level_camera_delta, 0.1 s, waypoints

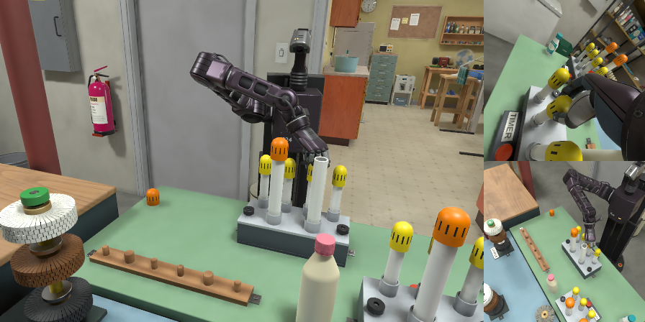R 212 345 820, 5 100 3, 68 -2 -73, 27, tips 12 20 104, 20 59 105, 4 59 104, -8 36 47, -19 35 43. Base. Camera 1451, 1 37 93, 100 -3 0

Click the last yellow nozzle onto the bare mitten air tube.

R498503499502500501488t500498500i500502500m500501500r500500500l501499500 B500500500
